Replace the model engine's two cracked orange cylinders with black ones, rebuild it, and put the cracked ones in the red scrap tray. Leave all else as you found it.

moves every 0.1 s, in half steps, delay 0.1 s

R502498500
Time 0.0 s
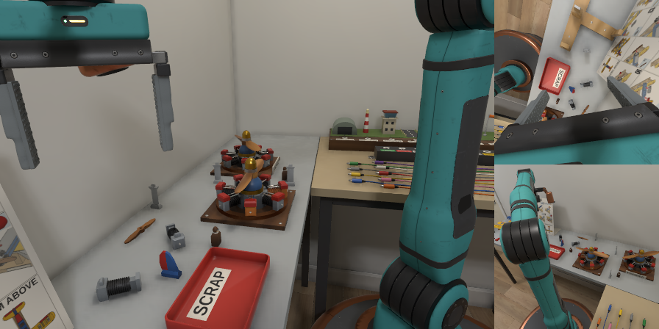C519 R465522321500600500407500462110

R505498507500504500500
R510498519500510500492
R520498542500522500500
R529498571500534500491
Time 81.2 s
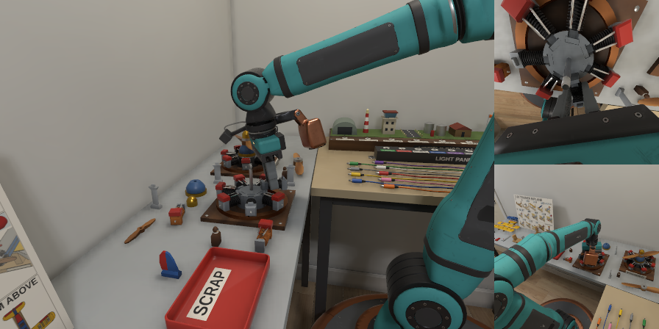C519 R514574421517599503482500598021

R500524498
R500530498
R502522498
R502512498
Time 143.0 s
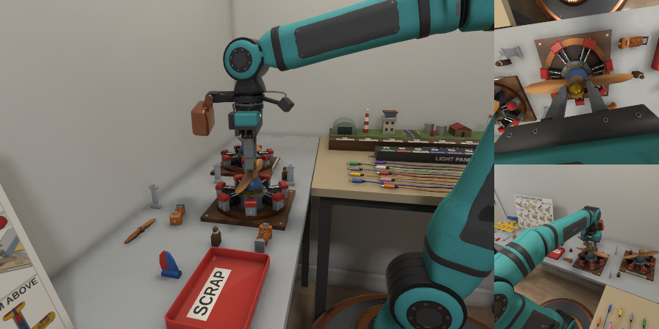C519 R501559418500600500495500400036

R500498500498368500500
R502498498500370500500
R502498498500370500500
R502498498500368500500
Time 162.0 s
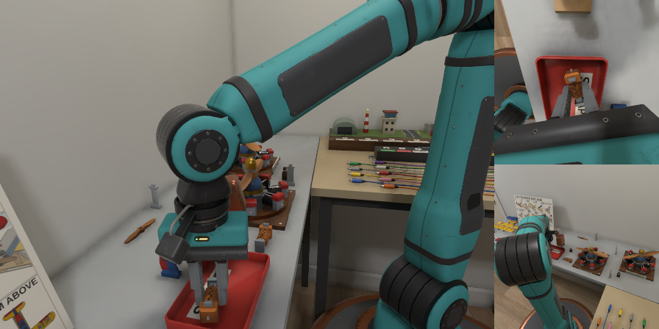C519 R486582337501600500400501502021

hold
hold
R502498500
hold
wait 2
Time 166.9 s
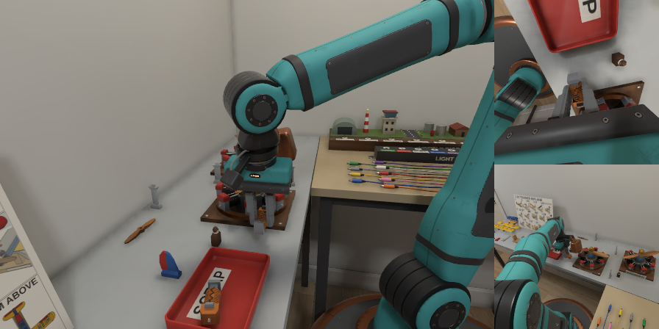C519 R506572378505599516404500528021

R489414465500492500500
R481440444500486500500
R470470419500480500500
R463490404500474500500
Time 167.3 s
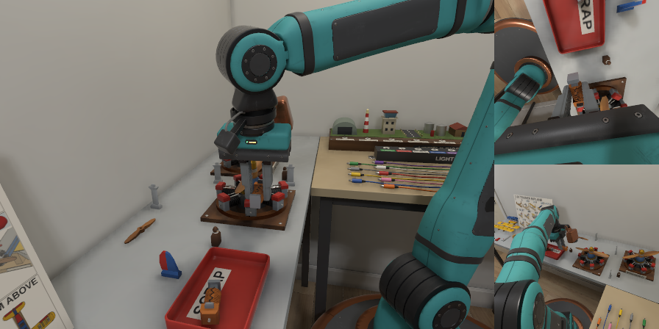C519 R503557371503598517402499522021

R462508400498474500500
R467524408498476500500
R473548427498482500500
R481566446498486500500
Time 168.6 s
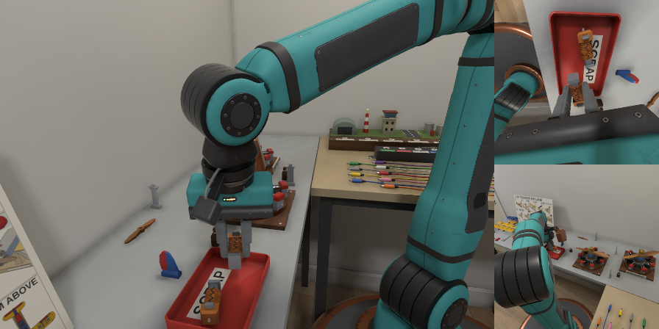C519 R494571349501598517400500502021

R502532500
R502548498
R502556498
R502546498
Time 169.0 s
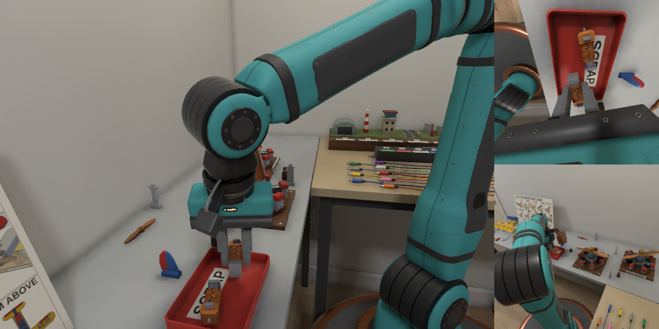C519 R494577349501598517400500502021

R502532500
R502514500
R502506500500500502511
hold
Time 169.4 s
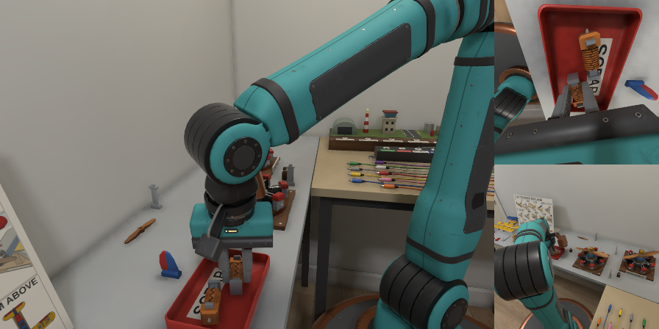C519 R494582349501598517400500502021

hold
hold
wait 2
R502482498
R502462498
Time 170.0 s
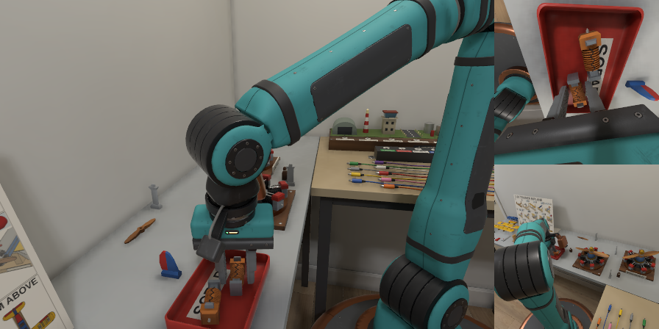C519 R494583349500599517400500502032

R502432498
R502408500
R506392501498500500500
R512386503496500500540
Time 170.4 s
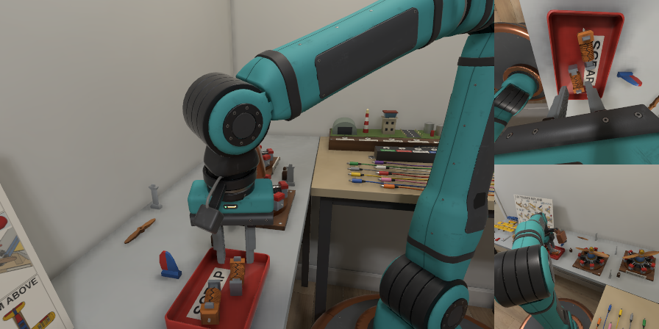C519 R494571349500599517400499502032

R527386509488500499540
R541386514480500500540
R547390517476500500500
R543400514478500500500
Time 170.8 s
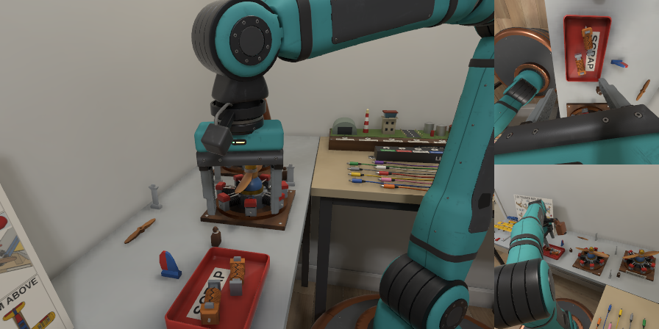C519 R500548351500600507400500502080

R529426509484500500500
R516454504
R506478501
hold
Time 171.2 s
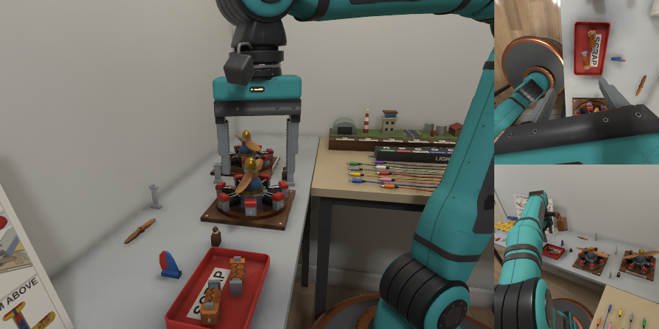C519 R504538353499600500400499502080

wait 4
R500500500
hold
hold
R502500498
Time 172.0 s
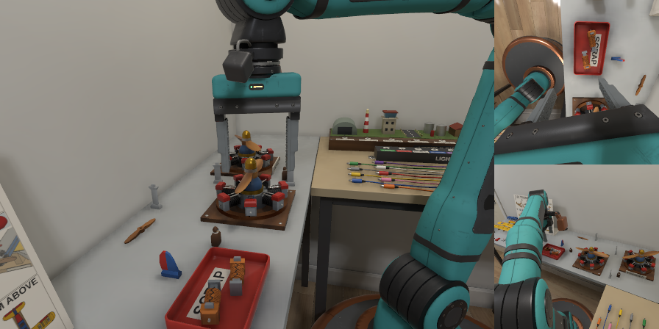C519 R504538353500600500400500502080

hold
hold
hold
hold
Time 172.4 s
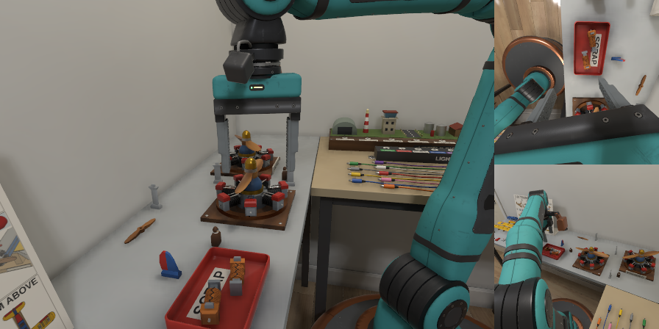C519 R504538353500600500400500502080

hold
hold
hold
hold
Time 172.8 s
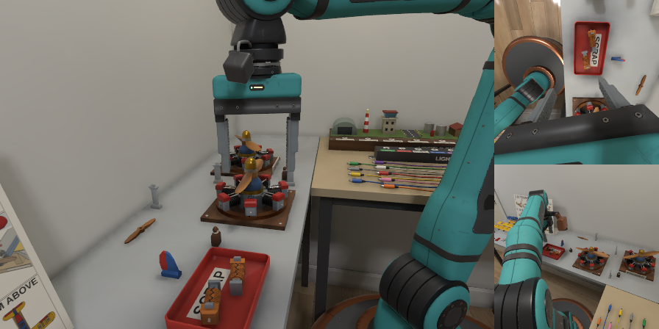C519 R504538353500600500400500502080

done
